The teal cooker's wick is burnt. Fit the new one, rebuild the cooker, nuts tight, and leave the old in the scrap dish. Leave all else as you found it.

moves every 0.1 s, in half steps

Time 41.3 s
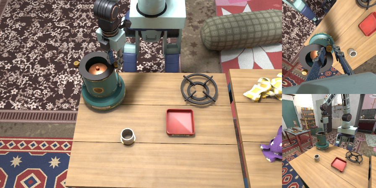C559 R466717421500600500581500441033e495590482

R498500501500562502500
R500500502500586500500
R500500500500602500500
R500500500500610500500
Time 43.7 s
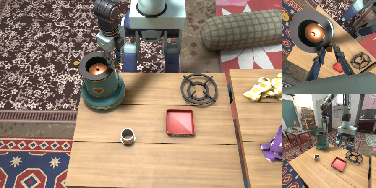C559 R465717422500600500570500571033e502590478

R500500500500610500500
R500500500500608502500
R500500500500608502500
R500500500500608500500
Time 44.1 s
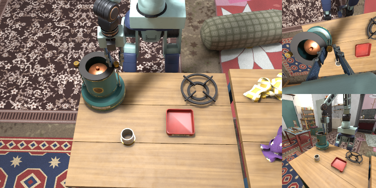C559 R465717422500600500600500497033e504590477

R500500500500598500500
R500500500500578500500e516502492
R502500500500552500500
R500500498500524502500
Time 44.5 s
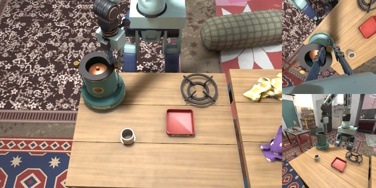C559 R466716422500600500585500448033e507591476

hold
R500500500
R500500500500498500467
hold
